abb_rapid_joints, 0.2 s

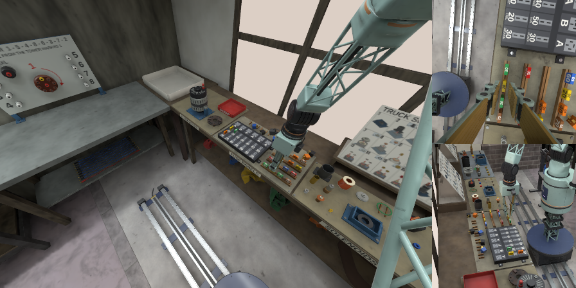R joints -34 36 121 0 23 -56, 562 363 53, 0 0 -100, 100 0 0, 22. Torso joints 155. Base. Camera 35 266 711, 47 48 -74, 71 -70 0
MoveAbsJ [-34.3,36.3,120.9,0.2,22.7,-55.7], vmax, fine, tool0;
g_MoveTo 22.5;
Set_torso [154.8];
Set_base [0.0,0.0,0.0];

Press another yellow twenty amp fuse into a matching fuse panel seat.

MoveAbsJ [-34.4,37.4,121.2,0.1,21.5,-55.5], vmax, fine, tool0;
Set_base [0.0,-0.2,0.0];
